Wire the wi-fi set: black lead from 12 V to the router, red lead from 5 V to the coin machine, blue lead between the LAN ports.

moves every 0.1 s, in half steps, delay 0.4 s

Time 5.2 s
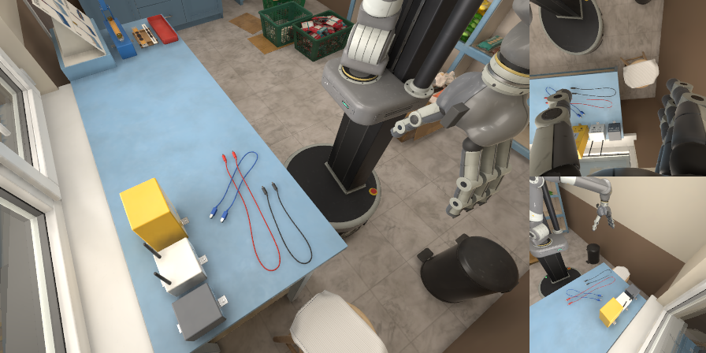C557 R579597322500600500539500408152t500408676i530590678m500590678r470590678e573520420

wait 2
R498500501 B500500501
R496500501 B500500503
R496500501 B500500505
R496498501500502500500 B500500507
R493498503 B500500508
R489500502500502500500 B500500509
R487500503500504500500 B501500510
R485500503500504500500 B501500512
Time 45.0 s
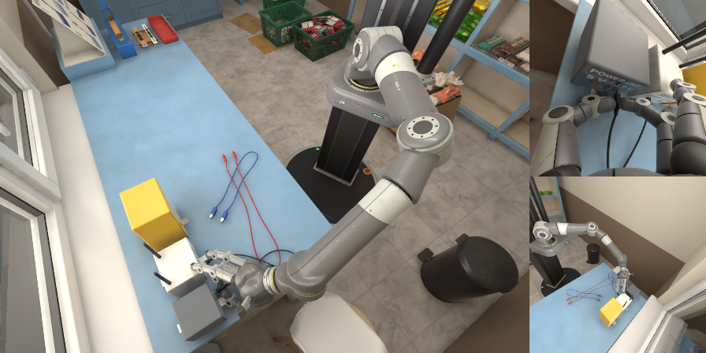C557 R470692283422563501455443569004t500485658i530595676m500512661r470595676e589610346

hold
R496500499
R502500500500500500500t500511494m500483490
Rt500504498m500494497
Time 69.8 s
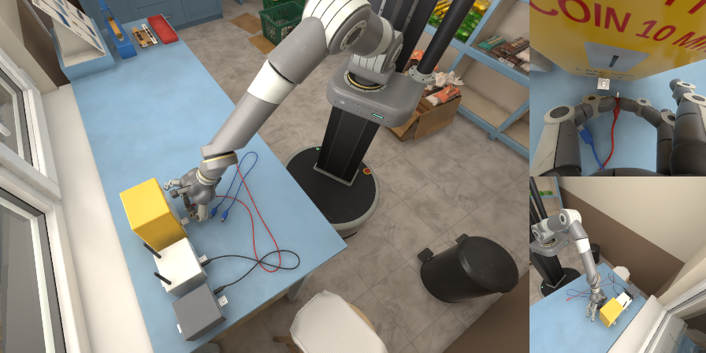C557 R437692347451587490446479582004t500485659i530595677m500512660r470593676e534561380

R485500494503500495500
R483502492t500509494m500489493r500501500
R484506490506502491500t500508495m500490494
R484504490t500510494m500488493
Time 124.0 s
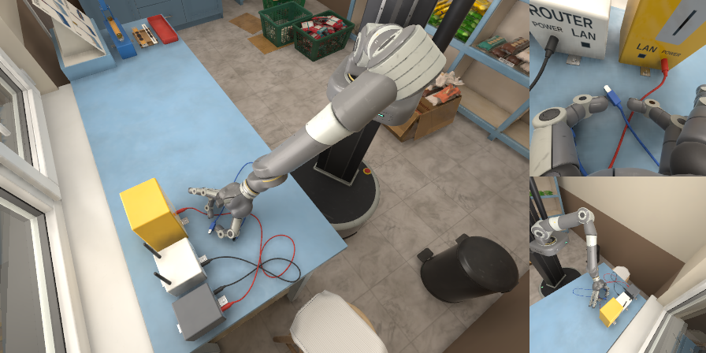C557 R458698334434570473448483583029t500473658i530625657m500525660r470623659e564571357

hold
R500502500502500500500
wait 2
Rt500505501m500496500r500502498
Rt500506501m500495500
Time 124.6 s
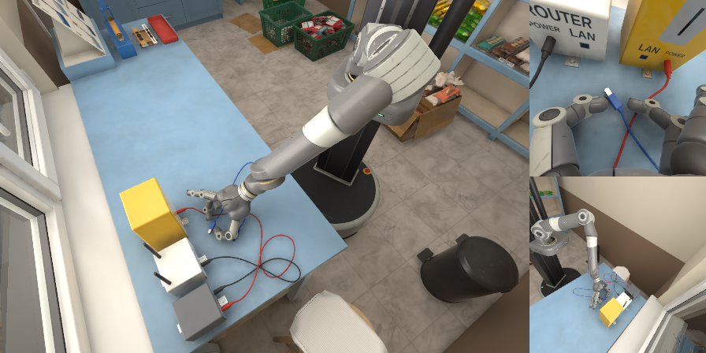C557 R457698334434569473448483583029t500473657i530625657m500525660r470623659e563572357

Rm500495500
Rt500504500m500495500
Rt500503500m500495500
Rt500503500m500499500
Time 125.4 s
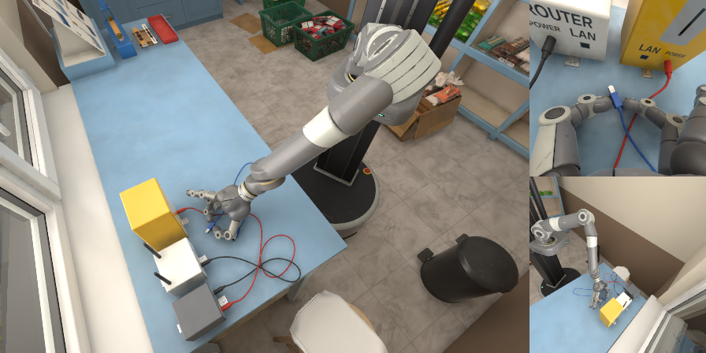C557 R457698334434570473448482583015t500479658i530625657m500518660r470622659e563572357

Ri500492506r500492506
Rt500504498i500492506m500495498r500491507
Ri500492506r500492506
R500504502t500504499i500492505m500495499r500492505
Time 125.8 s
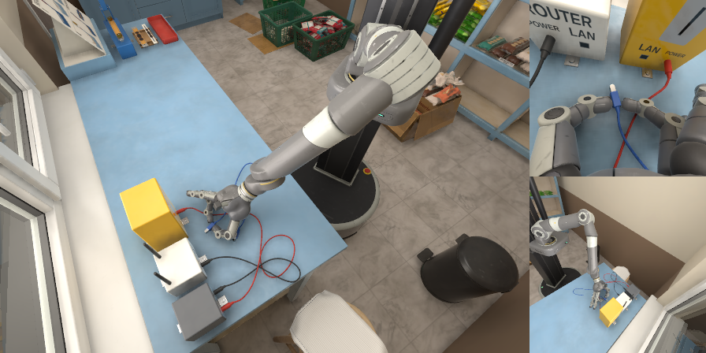C557 R457699334434570473448483583011t500480657i530620661m500514658r470620661e563572357

R500504500i500492505r500495504
Rt500505498i500492505r500495504
Rt500505498i500492505m500494498r500493505
Ri500492505r500496503
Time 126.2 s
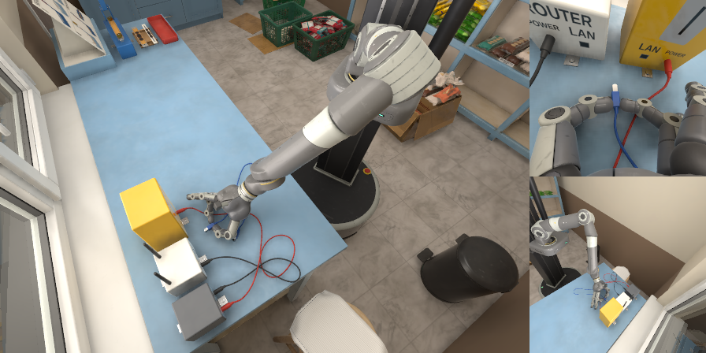C557 R457699334433570473448482583009t500481657i530611667m500513658r470612667e563572357

Ri500492504
R500500500500500500500
R500492500
R500484502496500499500i500497501
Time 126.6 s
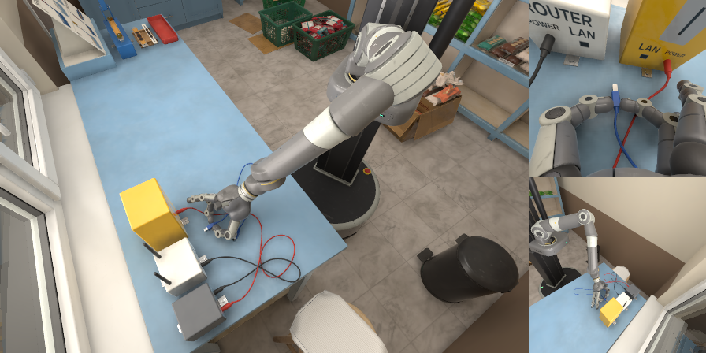C557 R457698334433570474448482583009t500481657i530602673m500513659r470610669e564573357

R497474514t500504498m500495498
R490470524t500503499i500501500m500497499r500501499
R478480542500502500500t500502499i500506497m500498500r500504497
R466492558500504498500i500508496r500506496
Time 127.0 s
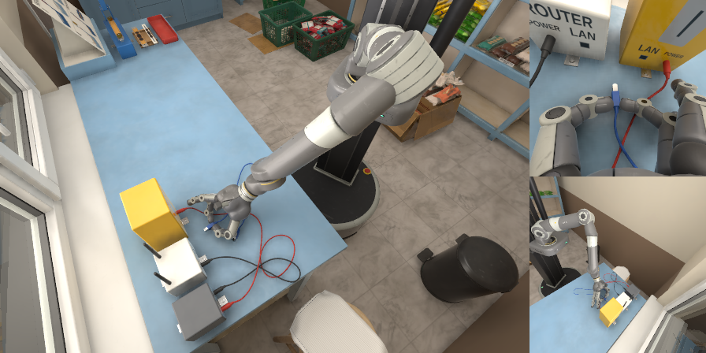C557 R457697334433570473448482583008t500481657i530596676m500513659r470608671e564571358

R460498567i500508496e449490525
R460498569498502500500i500506497r500507495
R461500569498504500500
R460500569500504500500i500503498
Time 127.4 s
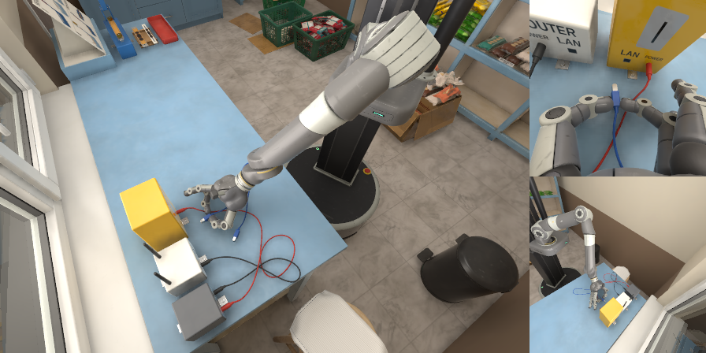C557 R453693343433570474449482584009t500481658i530599674m500514660r470607671e558565362

R460504567500504500500
R463508561e456506523
R474520543500502500500
R487528522
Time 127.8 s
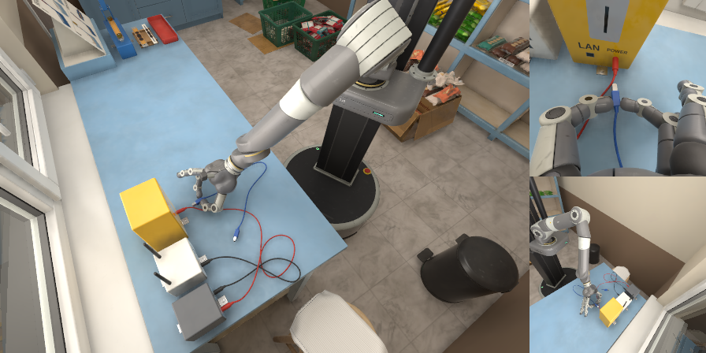C557 R443693358433570475451483586009t500481658i530605671m500514660r470612668e547564368

R496526507m500497498
R500516502t500502499m500498499
R500508500t500501500m500499500r500501499
Rt500499500m500501500r500499500
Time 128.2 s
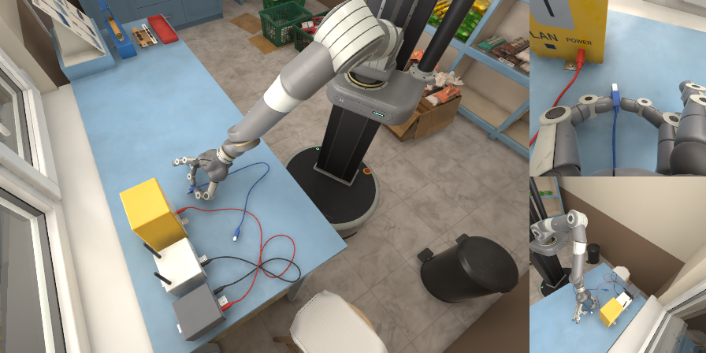C557 R438697367432570476452483586009t500481658i530607670m500514660r470612668e539567371

Rt500497500m500502500
R502504500t500496500m500503500
Rt500496500m500504500r500501499
Rt500496500r500502499
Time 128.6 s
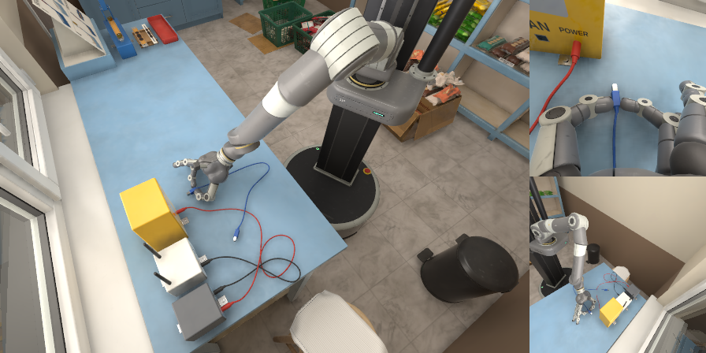C557 R437698368432570477453483586010t500481658i530607670m500514660r470612668e539569370

Rr500503498
R500504498t500497500
Rt500497501
hold
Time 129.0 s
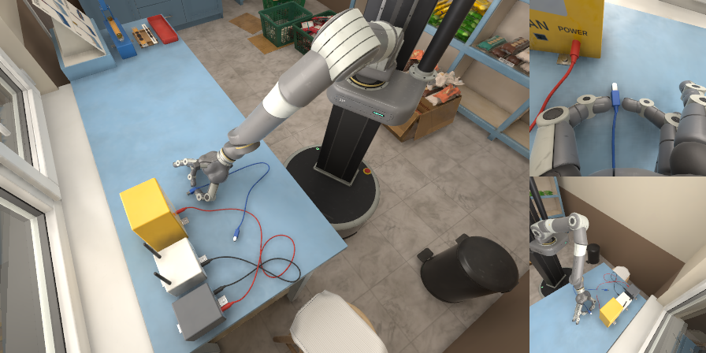C557 R437698368432570477453482586017t500478657i530607670m500518660r470610669e539569370

hold
R500494500
R502484500t500504501i500518487m500496500r500513489
R510474502496492499500t500506501m500495500
R516470504495484497500t500506500m500495500
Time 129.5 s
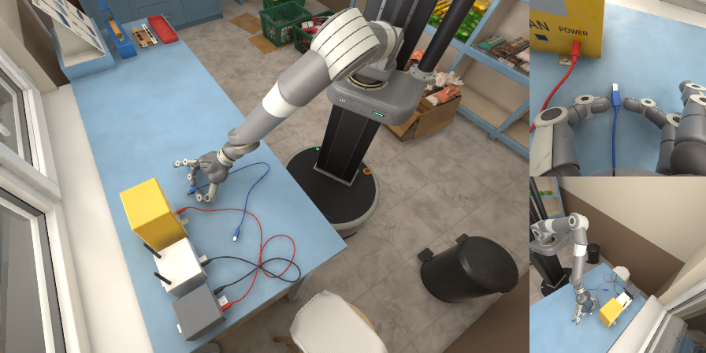C557 R437698368432570477452482586019t500476657i530607670m500519660r470612668e539569370

R517480506495480497500t500505500
R518494504497480497500t500504500m500498500e479482530
R512500501499488498500t500504500e488492516
Rt500500499m500498499r500503497e494496509
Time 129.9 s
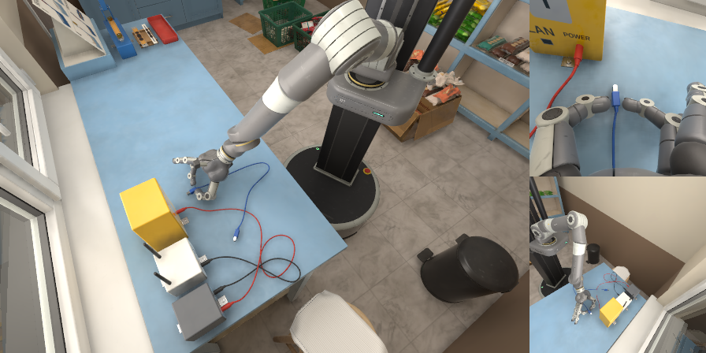C557 R439694368433570473449484584013t500479658i530622659m500515660r470620662e537563375

R502500500498498500500t500503498i500498502m500493497r500501499
Rt500501499i500500499m500498499r500503497
Rt500504498i500498502m500495498r500501499
Rt500501501i500502498m500504502r500505496
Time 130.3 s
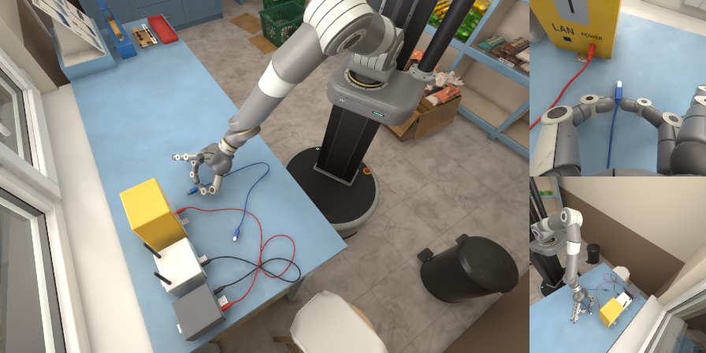C557 R442693368438570465440486579006t500483658i530624657m500513660r470621660e535560379

R498500500i500504496
R489506493502502500500i500503497m500504502
R480510487i500503497
R479510485502504500500i500504496
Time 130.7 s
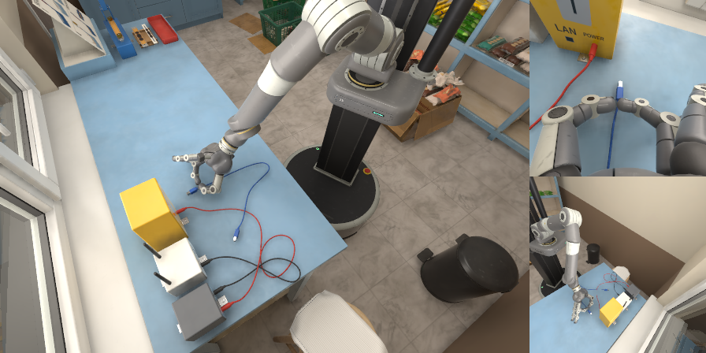C557 R442693368438570464439487578000t500485657i530621660m500508658r470620661e534560380

R484508490e501514488
R493510494e500514490
R499510498i500503497e497512493
R500506500e499508496
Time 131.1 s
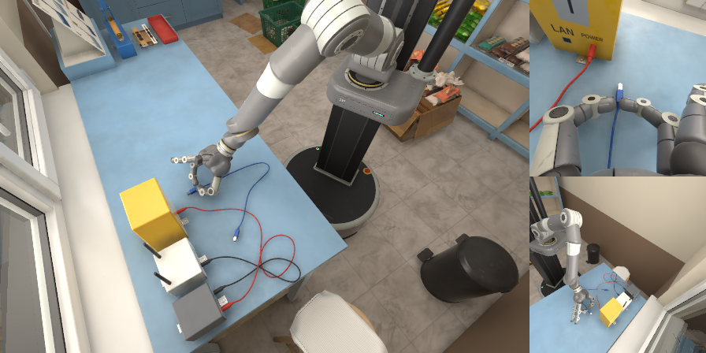C557 R439694367438570465440486579004t500485658i530622660m500512660r470625657e533562378

R500504500
hold
Ri500503497m500501501
hold
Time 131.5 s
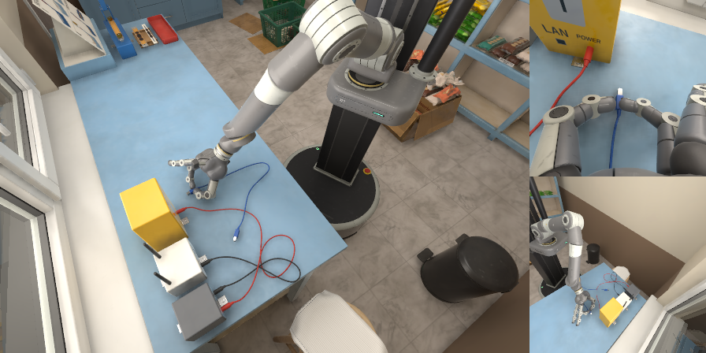C557 R438696366437570466441486580004t500485658i530621660m500512660r470625657e533565377

R499504504
R494504507i500503497m500502502
R493504511
R493504511i500503497
R493504513i500503497
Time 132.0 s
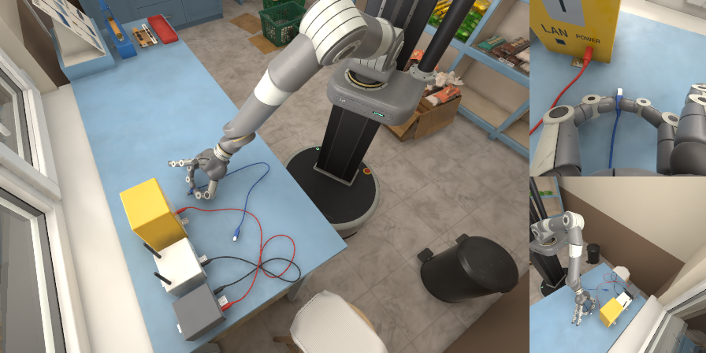C557 R437696366437570466441486580003t500485658i530620661m500511659r470625657e533565377

R493504513i500503497m500502502
R491504512499500498500i500503497
R491504512
R491504514499500498500t500501500m500499500
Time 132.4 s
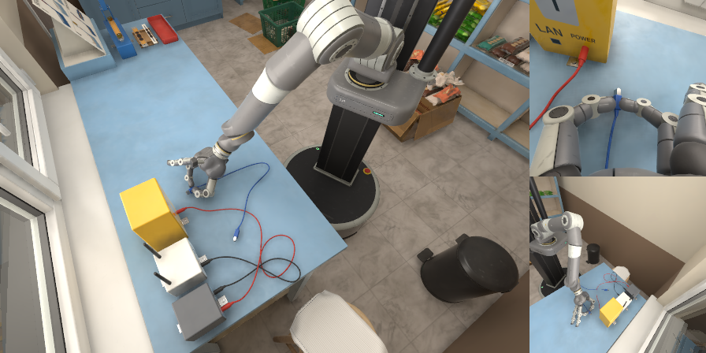C557 R436696368437570466441486580006t500484658i530618663m500513661r470625657e531565378

R493504511
R496504509t500501500i500506495m500498499
hold
Rt500500501
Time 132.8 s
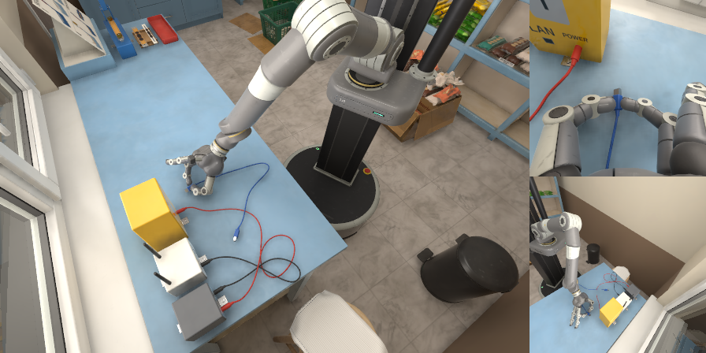C557 R434696370438570465441488580006t500485658i530616665m500514661r470625657e529564381

Rt500503501i500507493
hold
Rt500503501
Rt500500501
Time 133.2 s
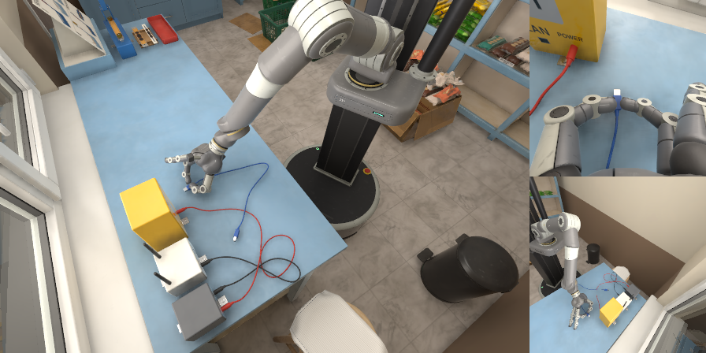C557 R434696371438570465441488580004t500486657i530618663m500514661r470625657e528564382

Rt500499500i500504496m500495497r500498502
Rt500500499i500500499m500493496r500494506
Ri500497502r500493506
Ri500496503r500492506
Ri500498502r500492506
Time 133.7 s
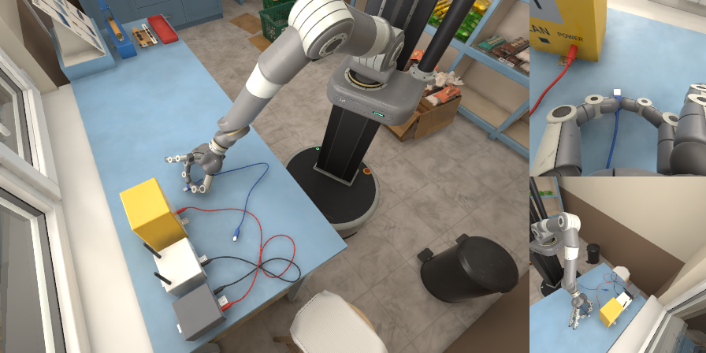C557 R434696371438571465441488580001t500489657i530619662m500514661r470625657e528564382

Ri500499500r500492506
Rr500492505
Ri500499500r500492505
Ri500494504r500494504
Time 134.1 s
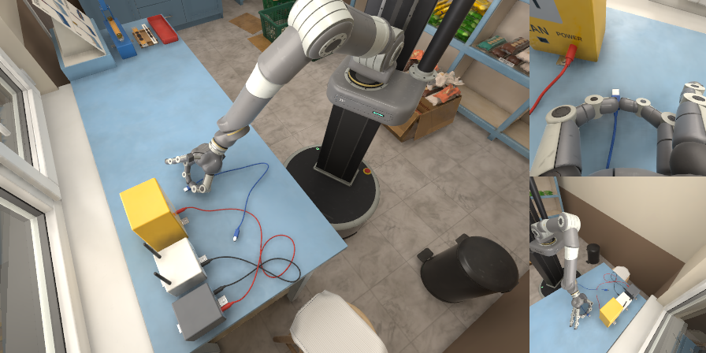C557 R433696371438571465441488580000t500489656i530611668m500511660r470617664e528564382

Ri500493504m500496498r500495503
R502504500501500502500t500498501i500499500m500498499r500501499
R500502502t500495502i500512492m500502500r500506496
R497502503502500500500t500492502i500518488m500506500r500517488
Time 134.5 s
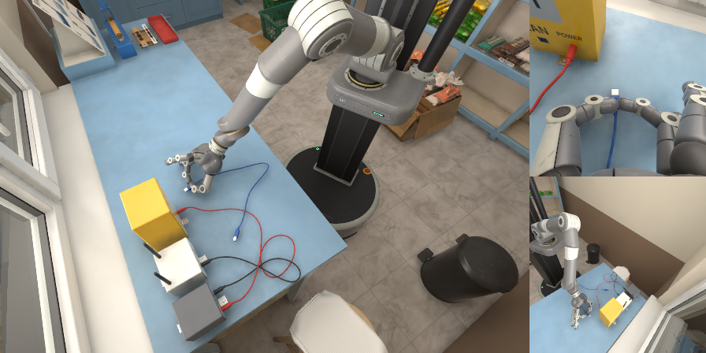C557 R433696371438571465441488580000t500489656i530609669m500511660r470607670e528564382

R497502505t500492502i500515488m500506501r500516489
Rt500492502r500512490
Rt500502502i500504496m500496500
R502504500502500500500t500504502m500495500
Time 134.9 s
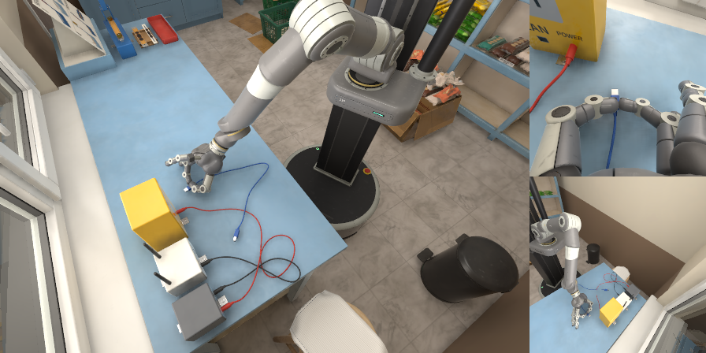C557 R433696371438570466441486580000t500488656i530613666m500511659r470610668e528565381

R502504499503500503500m500495500
R503504497t500503501m500495500
Rt500503501m500495500
R500504500t500503501i500505495
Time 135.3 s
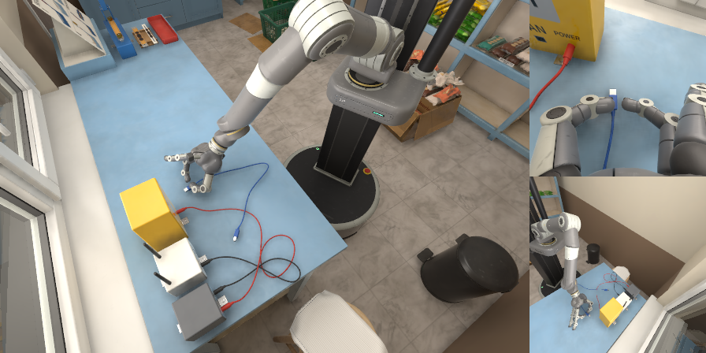C557 R433696372438570466441486579007t500484657i530619662m500514660r470621660e528564381

Rt500499500m500499499r500504496
Rt500501499i500503497m500495497r500502498
Rt500502499i500499501m500494497r500498502
Ri500496503m500494497r500496503
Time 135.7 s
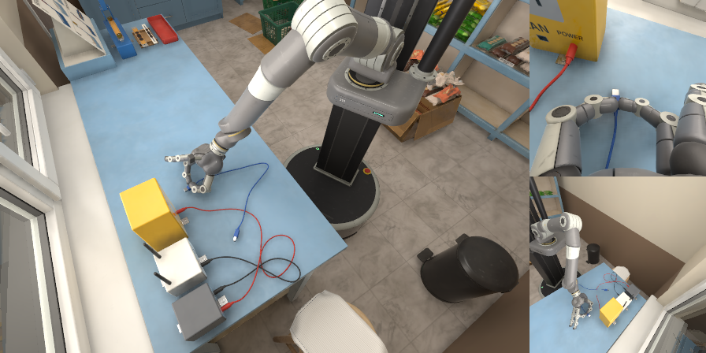C557 R433696371437570467441484579000t500489657i530619662m500509661r470620661e530565380

Ri500496503r500495504
Rt500501500m500497498r500497502
R502504500499500498500t500500501i500502499r500498501
Rt500499500i500505496m500498498r500500499
R502506499497500497500t500498500m500500499r500505496
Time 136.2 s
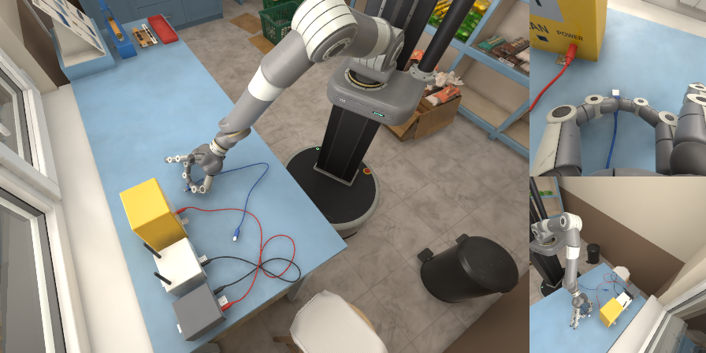C557 R433696371437570467441484579000t500489657i530613667m500508660r470616665e529565380

Rt500495501i500508494m500505500r500510492
R502506499499500498500t500493501i500509492m500507500r500509493
R505504497t500493502i500508493m500507501e504504493
Rt500493502m500506501e504506491
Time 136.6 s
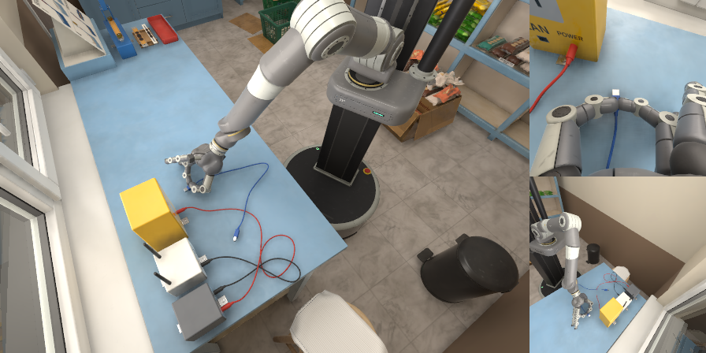C557 R434696371438570466441486579000t500489656i530615665m500509660r470610669e529564381

R503504497t500494503r500505496
R502504499501500502500t500497502m500501501r500505496
R502502499t500500501m500500501r500505496
Rt500502500r500505496
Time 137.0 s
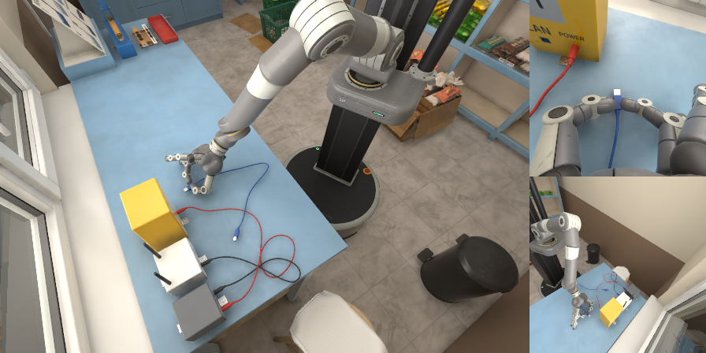C557 R434696370438571465441488580009t500483657i530624658m500516660r470615665e529565381

R500504498502500500500m500499500r500505496
R500504498507500504500r500505495
R502504499512500509500m500499500
R502504499514502511500
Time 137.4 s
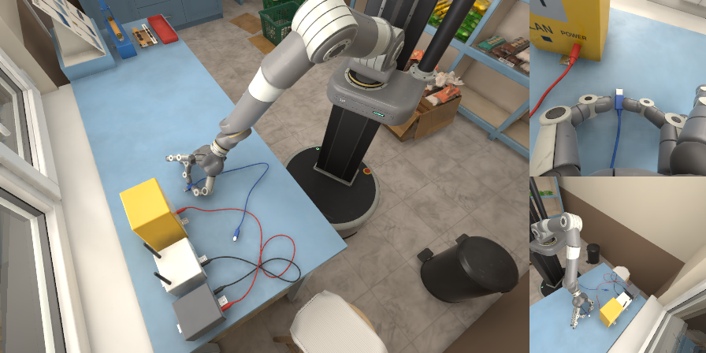C557 R434697370438570466441486580012t500481658i530624657m500517660r470620662e530565379

R502504500514502511500
R500502502509500506500m500498501
R497500503
R494498507
